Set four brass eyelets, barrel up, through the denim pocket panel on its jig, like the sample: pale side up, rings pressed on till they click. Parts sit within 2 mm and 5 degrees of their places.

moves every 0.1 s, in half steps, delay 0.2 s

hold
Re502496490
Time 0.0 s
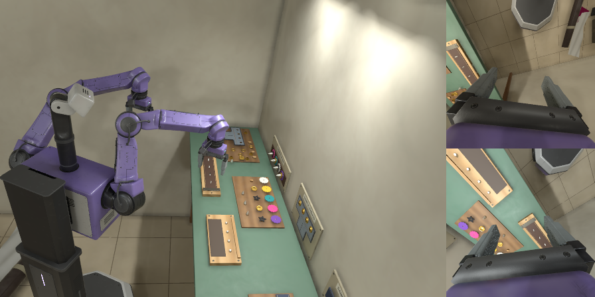C533 R515715534500600500406500535094e433657516 L429694581500600500406500535094e351668566

Re507488474
Re511482462
hold
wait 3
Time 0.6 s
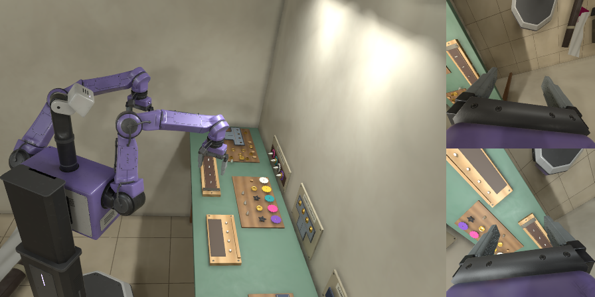C533 R515715534500600500406500535094e434655511 L429694581500600500406500535094e351668566

B501500500
B507500499
B517500497
B530500495
B541500494
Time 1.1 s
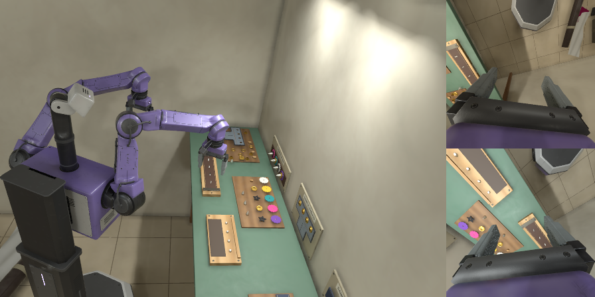C533 R515714534500600500406500535094e435655513 L429694581500600500406500535094e353668568

B550500493
B558499491
B564499489
B569499490
B571499491
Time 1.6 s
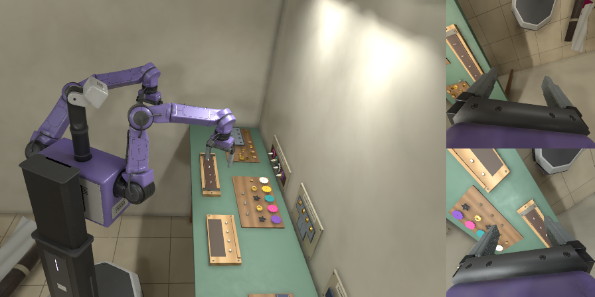C533 R525715553500600500407500537094e445655535 L440694602500600500407500537094e364668593

B572499490
B571499490
B568500491
B563500491
B555500491
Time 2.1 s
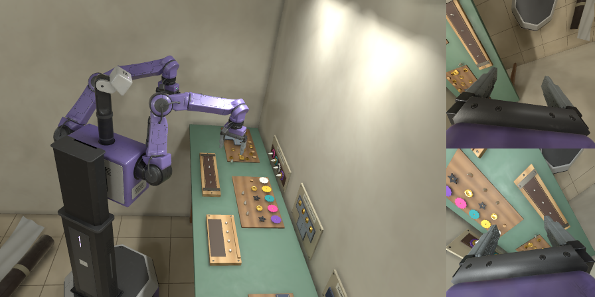C533 R540715581500600500409500541094e460655566 L458694634500600500409500541094e381668626

B547500491
B537500494
B526500496
B514500498
B504500498
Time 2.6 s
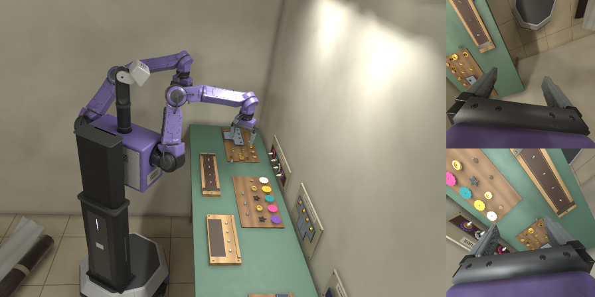C533 R552715600500600500410500543094e469655585 L470695655500600500410500543094e392668647

B500500495
B500500489
B501500482
B501500476
R502500500 B501500470
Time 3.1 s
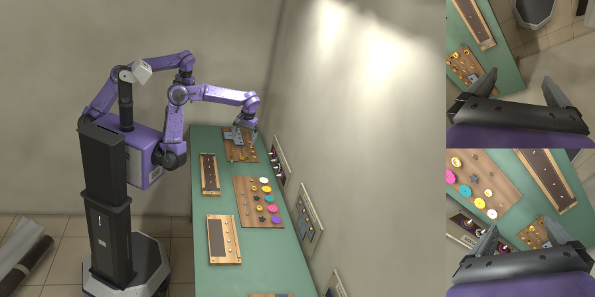C533 R553714598500600500411500545094e470655584 L472694654500600500411500545094e395668649

B502500464
L500498496 B502500458
R500500498 B502500453
B502500448
B502500443
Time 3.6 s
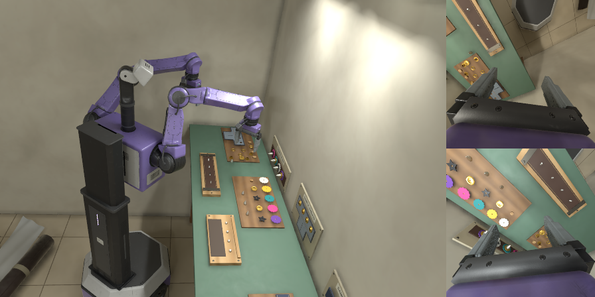C533 R556715582500600500417500555094e472655577 L483694647500600500417500555094e406668650

B503500438
R498500498 B503500433
L500500498 B503500429
R500500498 B503500425
B504500422
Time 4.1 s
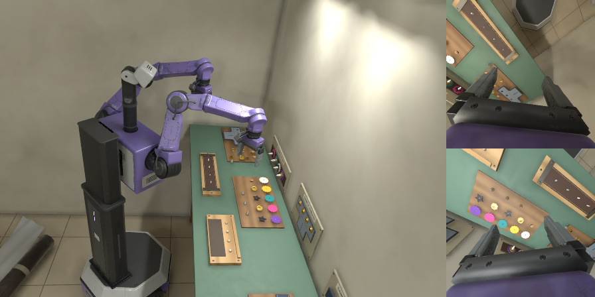C533 R555715551500600500430500572094e473655564 L498694631500600500430500572094e424668650

B504500418
B504500415
B503499413
B504499411
B504499409
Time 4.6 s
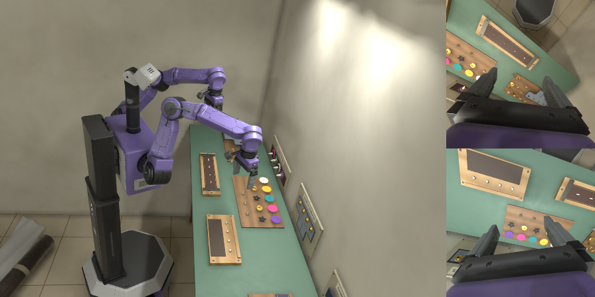C533 R545715512500600500453500588094e469655547 L513694604500600500453500588094e447668644

B504499408
B504499408
R498500500 B504499407
B504499407
B504499408
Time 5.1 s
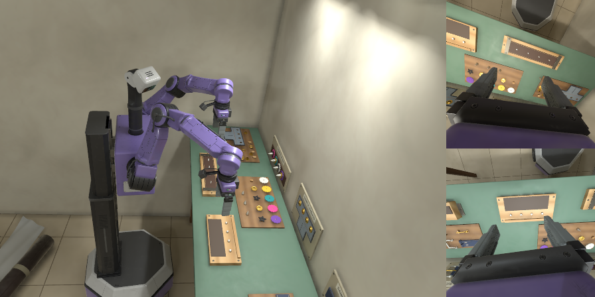C533 R521715474500600500483500599094e460655531 L519694571500600500483500599094e469668629

B504499409
B504499410
B504499412
B504499415
B503499417
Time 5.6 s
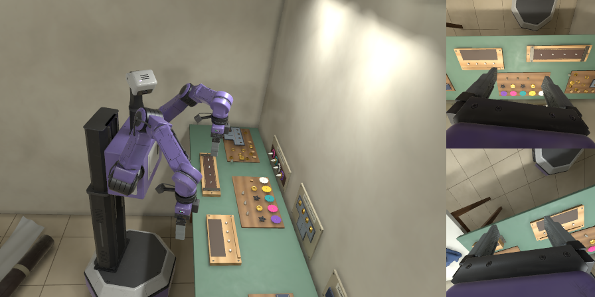C533 R485715445500600500516500599094e446655518 L515694538500600500516500599094e486668609

B503499420
B503499423
B503499427
B502499431
B502499435
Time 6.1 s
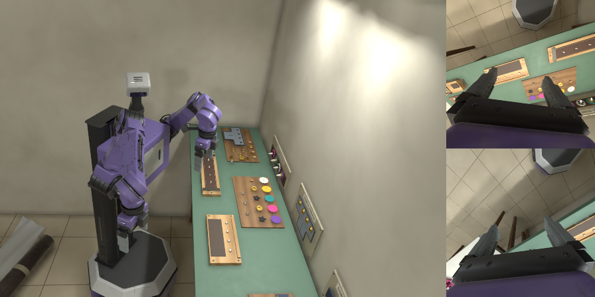C533 R448715429500600500543500590094e431655511 L502694511500600500543500590094e495668587

B502499440
B502499445
R502498500 B502499450
L502500502 B502499455
B502499461
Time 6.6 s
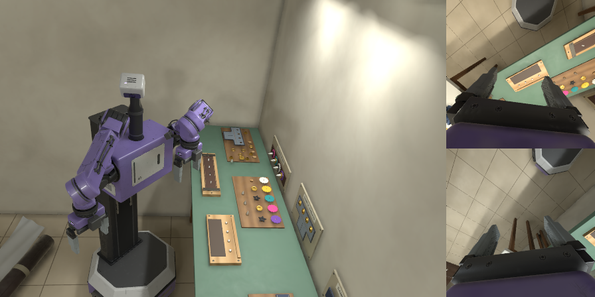C533 R417715425500600500561500579094e419655509 L488694493500600500561500579094e497668570

R502500500 B501499468
B501499473
R502500502 B500499479
B500499484
R502500500 L502500502 B500499491
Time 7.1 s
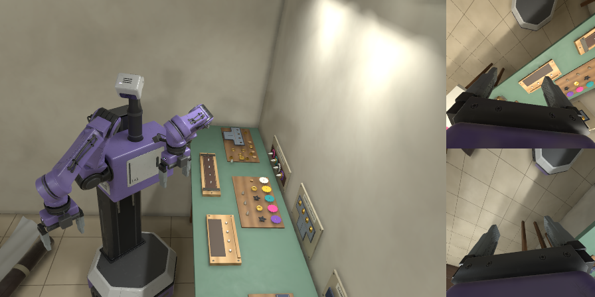C533 R400715426500600500570500571094e412655509 L479694485500600500570500571094e497668561

hold
hold
hold
hold
R500500502
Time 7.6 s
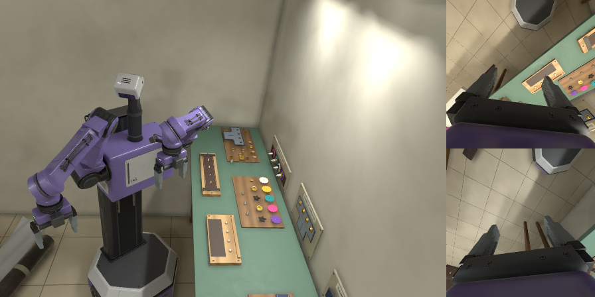C533 R397715426500600500572500569094e411655509 L477694483500600500572500569094e497668560

hold
hold
hold
R500498500 L500498500 B500500500
R500488500e500488500 L500488500e500488500
R500472500e500472500 L500472500e500472500
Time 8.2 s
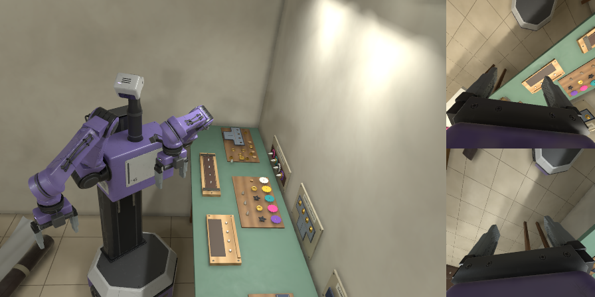C533 R398715427500600500572500569094e412655509 L477694484500600500572500570094e497668560

R500452500e498454500 L500452500e498454500
R500436502e498444500 L500436502e492444500
R500432502e498442500 L500432502e492442498
R500434500e498444500 L498436502e494442500
R500442500e500444500 L500442500e498446500
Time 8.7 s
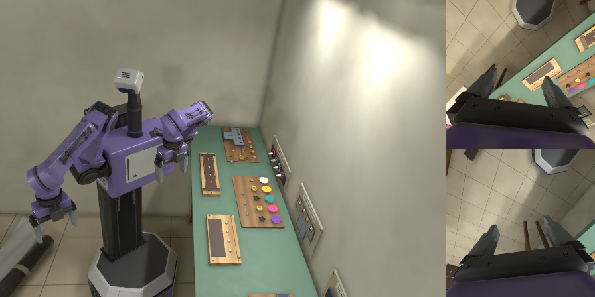C533 R398705427500600500572500569094e411647509 L477685484500600500572500570094e496660560

R500446500e500444500 L500446500e500446500
R500448500e500444500 L502446500e502446500
R500446500e500444500 L500446500e502446500
R500452500e502446498 L500452500e506446500
R500466500e504454498 L500466500e510456502
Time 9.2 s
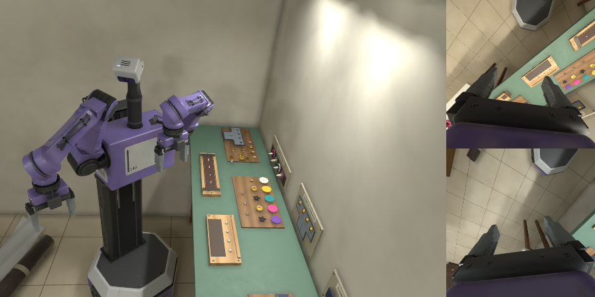C533 R397694426500600500572500569094e411636509 L477674484500600500572500570094e496648560

hold
hold
hold
hold
hold
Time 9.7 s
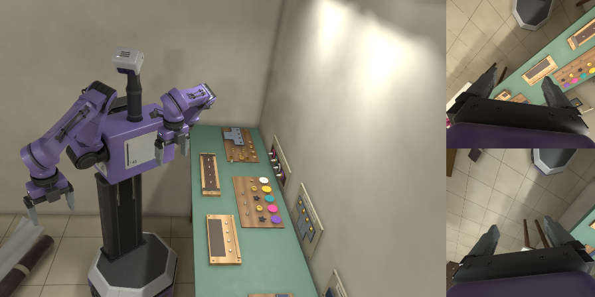C533 R398690426500600500572500569094e412630509 L477670484500600500572500569094e497643560

hold
L502500500
L508502496498498496500
L516506490496494494500
L526510485492492488500
L536514479488488486500
L547518475484486480500
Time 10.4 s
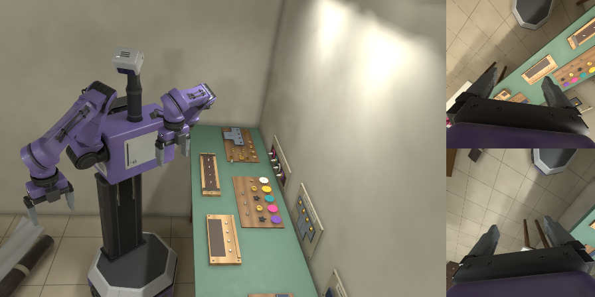C533 R397690426500600500572500569094e412630509 L479670483502600499571499571094e497643560

L555520467478482478500
L563522461475482475500
L569522456471480473500
L573520450465480471500e526502515
L573518444459480471500e526502517
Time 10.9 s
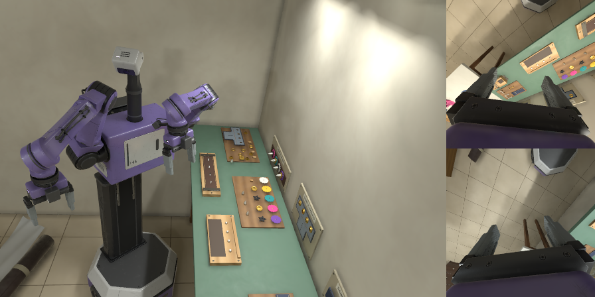C533 R397690426500600500572500569094e411630509 L489674477517598487563499578094e502644561

L571514438453482473500e530502519
L567512435449484477500e534506519
L560508431442488481500e536508521
L550504429438494487500e539508523
L536496429432500492500e541510527
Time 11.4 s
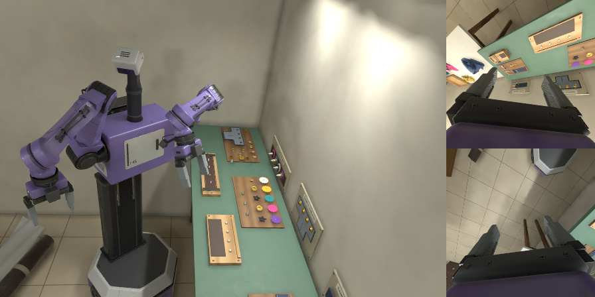C533 R397690426500600500572500569094e411630509 L503677465537585463552513584094e507645564

L520488430428506500500e543510529
L503476436426512508500e543510533
L491464444426518518500e545510539
L479448456425526526500e545510545
L471430471425532534500e547510553
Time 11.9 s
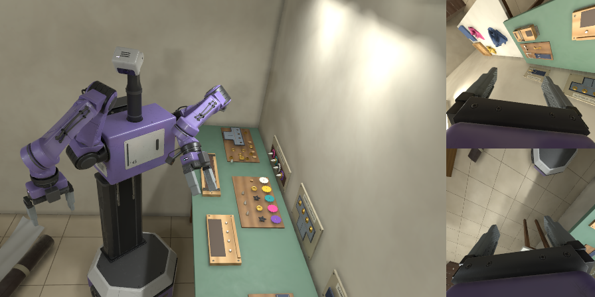C533 R397690426500600500572500569094e411630509 L509676450538558428553549569094e516647570

L466412491429540542500e545508561
L464398511435546547500e544508569
L461392535443554549500e542510575
L459392559453560549500e540512579
L456404581467566547500
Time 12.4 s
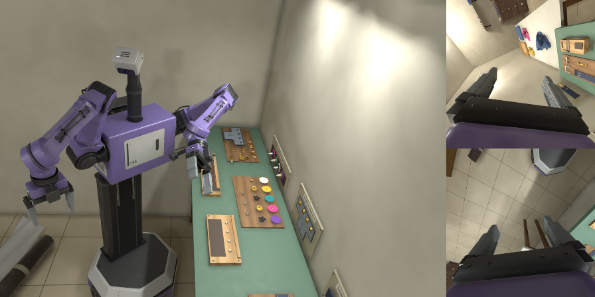C533 R397690426500600500572500569094e411630509 L503660446507521403546586522094e524648582

L456424603481568544500e536518587
L455450621495570538500e534524587
L459480635511570530500e532528587
L465512645527568523500e526530585
L475540651542564515500e522532583
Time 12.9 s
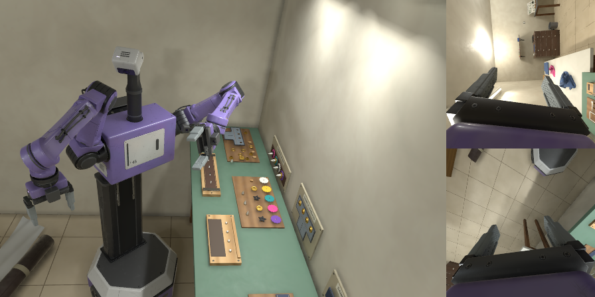C533 R397690426500600500572500569094e412630509 L494644464461498408518598491094e531652599

L487564656554556507500e518536580
L502586658564548499500e514538576
L518604658572536492500e512542574
L536616657576526484500e508542570
L553622651581514478500e507544566
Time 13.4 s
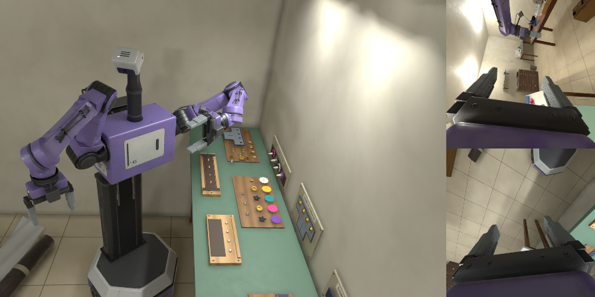C533 R397690426500600500572500569094e412630509 L490654495428519433510598517094e535659616

L569626646581504472500e503544562
L581622640579494468500e501544556
L591618632577484464500e499544554
L599610626573476462500e499544548
L605602618567470459500e497544544
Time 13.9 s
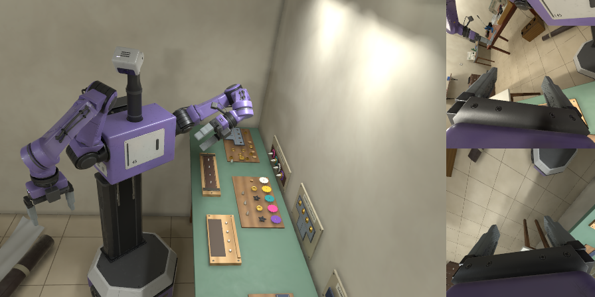C533 R398690426500600500572500569094e411630509 L502678525431559459525573563094e536669629

L610590610561466457500e497542540
L608578602553464457500e495540536
L606566594547462457500e495538532
L600556588541462459500e493536530
L594546580535464461500e493534526
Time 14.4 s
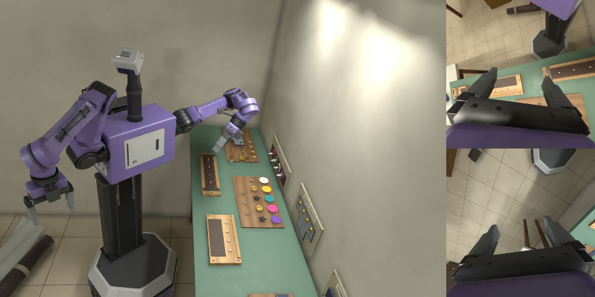C533 R398690426500600500572500569094e412630509 L523697547458589479522532592094e535678638

L586538570531466463500e493530524
L577528562525468467500e494526520
L567522552521470470500e496524516
L555516543515474474500
L545512535512480478500
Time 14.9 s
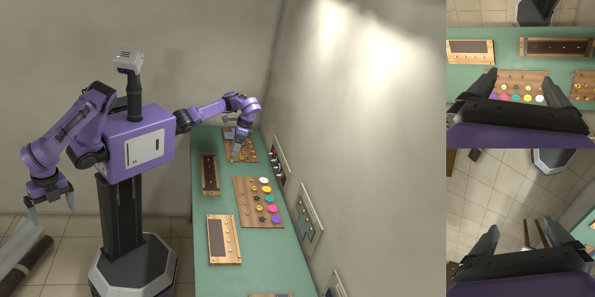C533 R398690426500600500572500569094e411630509 L541706562486599494503507600094e534684643

L533506527508486482500
L524504519506490488500
hold
hold
hold
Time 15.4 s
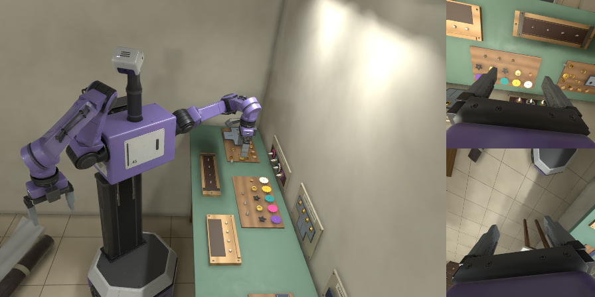C533 R398690426500600500572500569094e412630509 L549708569499600500491500600094e534687644

L502502498
L508514490
L516528478
L529552463
L541572447
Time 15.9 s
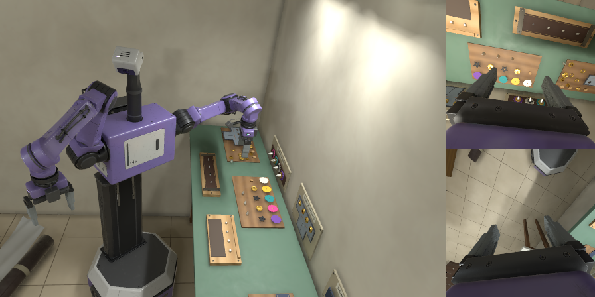C533 R397690427500600500572500569094e412630509 L550710568500600500490500600094e534687644

L549590437
L556596429
L554596431498500498500
L551590435
L539572449
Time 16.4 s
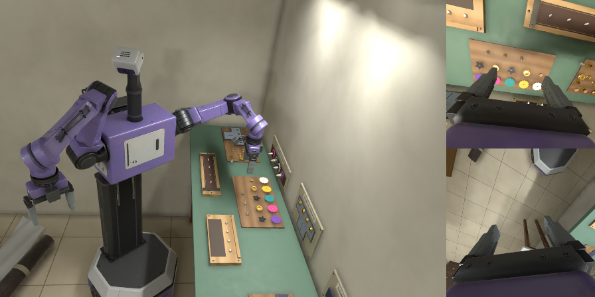C533 R398690426500600500572500569094e412630509 L560727556499600501490499600094e538683636

L529552463
L516528478
hold
L502504496
hold
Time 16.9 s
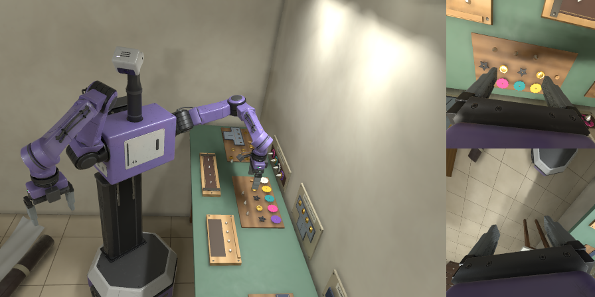C533 R398690426500600500572500569094e412630509 L565737548500600500490500600094e541682629

hold
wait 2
Le494478498
Le488454496
Le482434490
L500498500e478422484
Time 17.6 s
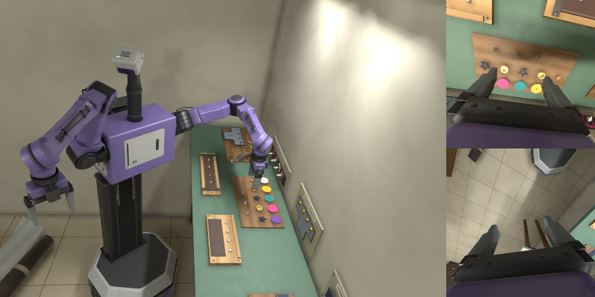C533 R398690427500600500572500569094e412630509 L565737548500600500490500600094e540679628

Le473416477
Le467408471
Le461406463
Le453404453
Le449406443
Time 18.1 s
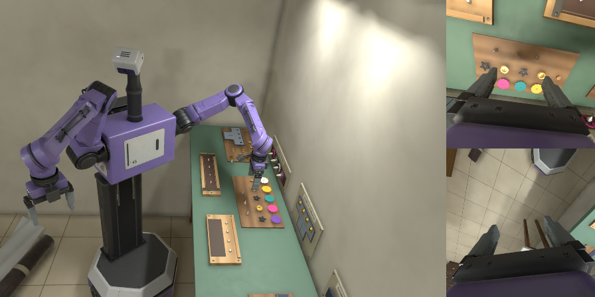C533 R398690426500600500572500569094e412630509 L565737548500600500490500600094e535662624

Le443410433
Le442416427
Le438426421
Le438436415
Le436446411
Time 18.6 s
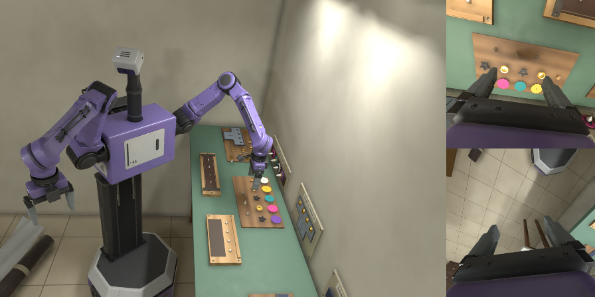C533 R398690426500600500572500569094e412630509 L565737548500600500490500600094e524644611

Le444458417
hold
hold
hold
hold
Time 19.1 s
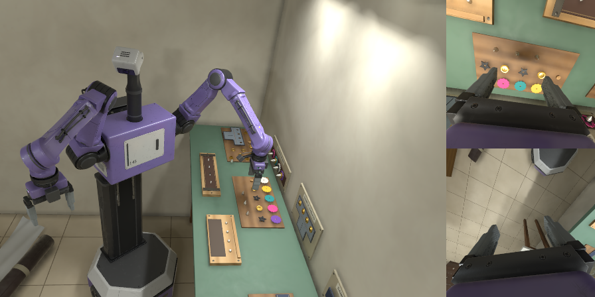C533 R397690426500600500572500569094e412630509 L565737548500600500490500600094e514637597

hold
hold
L500498520
L501498544
L502496582
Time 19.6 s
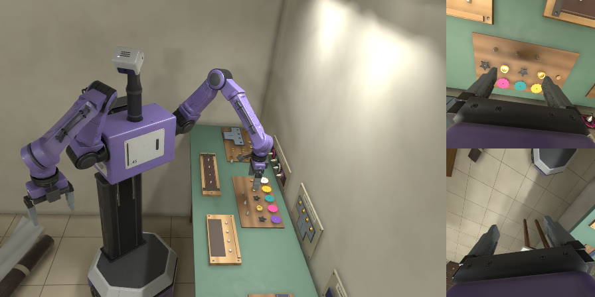C533 R397690426500600500572500569094e412630509 L565737548500600500490500600094e514637597

L502496610
L501496630e457478547
L499496640e438468499
L497494644e427466458
L495492646e435472449
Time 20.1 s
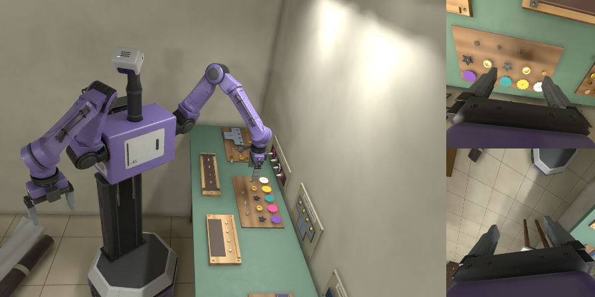C533 R398690427500600500572500569094e412630509 L566737569500600499490501600094e508633607

L493492646e449482457
L491492648e465488471
L489494648e476492481
L483494648e486494494
L479494646e494498500
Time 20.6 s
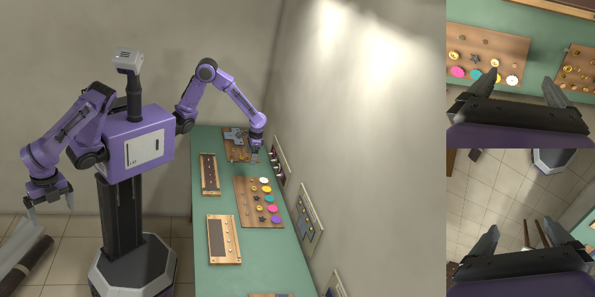C533 R397690426500600500572500569094e411630509 L564735599500600499490501600094e498629600

L475494643e498498508
L471494643e504500512
L467494643e510502512
L463494643e518506506
L461496641e528510501
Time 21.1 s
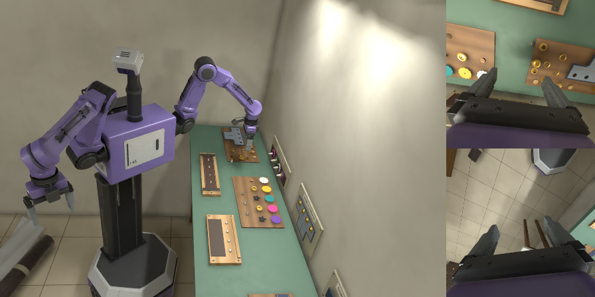C533 R397690426500600500572500569094e411630509 L560734628500600499490501600094e498629602

L457496635e538514497
L459494625e544518497
L466494601e542518495
L474496575e536516495
L485498544e524510495
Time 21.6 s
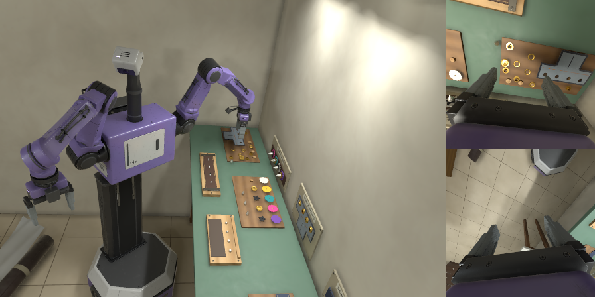C533 R398690426500600500572500569094e411630509 L552733654500600499490501600094e504631603

hold
L498498506502500500500
hold
hold
hold
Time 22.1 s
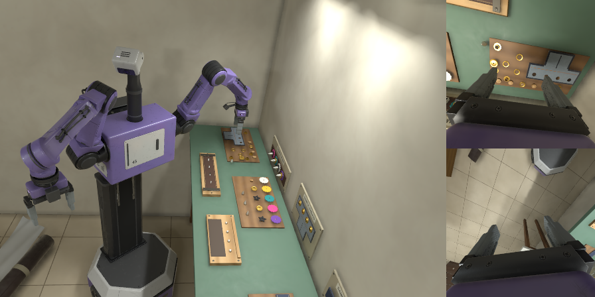C533 R398690426500600500572500569094e411630509 L550733659500600500490500600094e507633603

hold
L498512488500500500460e508504484
L495526474500500500460e519510470
L491548454500500500460e531518451
L489566438500500500472e531520449
L486580424e525518457
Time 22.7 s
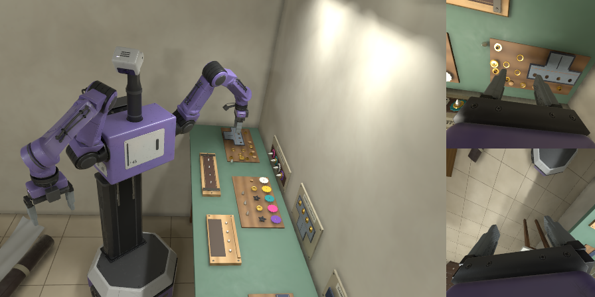C533 R397690427500600500572500569094e412630509 L549735657500600500490500600053e510634599

L484588416
L484586420
L486580430
L491568452
L495552474
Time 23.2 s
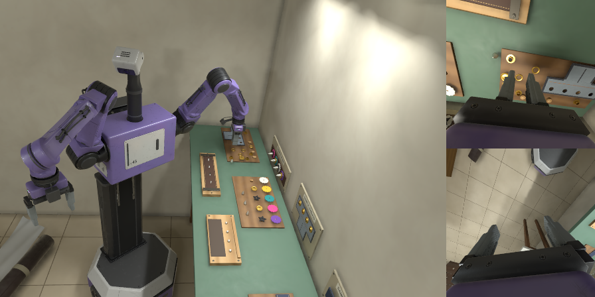C533 R398690426500600500572500569094e412630509 L547751642500600500490500600026e514637593

L496532490
hold
hold
L500500500
hold
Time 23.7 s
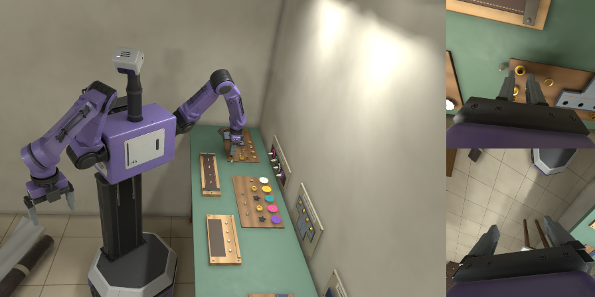C533 R398690427500600500572500569094e412630509 L546760637500600500490500600026e517638595

hold
hold
L500512500
L500524498500498500500
L500532498
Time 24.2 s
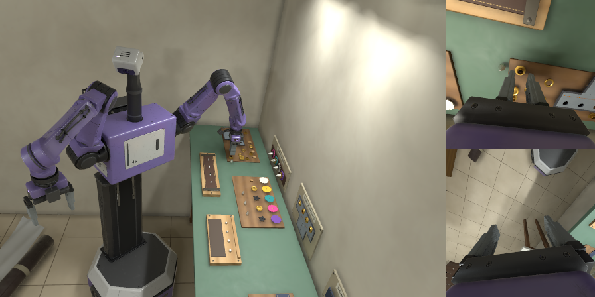C533 R398690426500600500572500569094e412630509 L546760637500600500490500600026e517639595

L500534498
L500530500
L498526500
L498516500
hold
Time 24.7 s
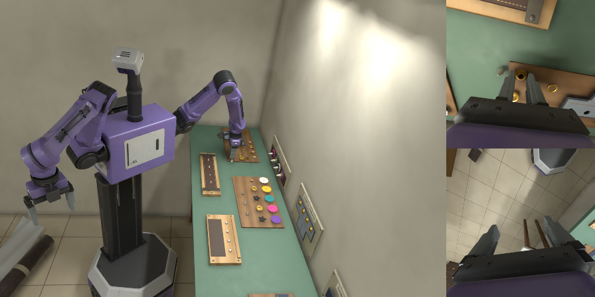C533 R398690426500600500572500569094e412630509 L546767637500600500489500599026e520641599

L500502500
L500500500500500500474
hold
hold
hold
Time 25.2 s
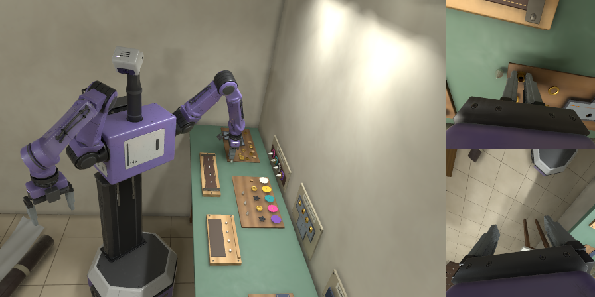C533 R398690426500600500572500569094e412630509 L546768637500600500489500599014e521641600

L500500500
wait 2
L500480500e490494480
L500456496
L502424482
L507404458
L512412424
L516436392
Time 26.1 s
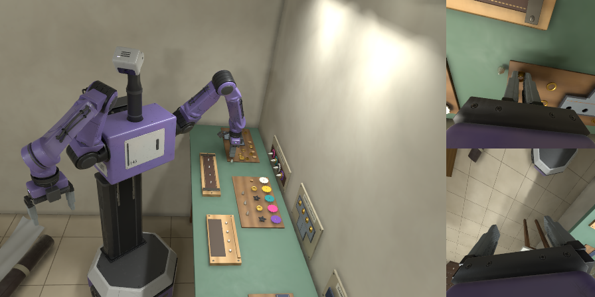C533 R398690427500600500572500569094e412630509 L546760636500600500489500599014e515638592

L521466368e438500403
L523486358e446510411
L521498352e450514419
L519502350e450516429
L513502350e447516435
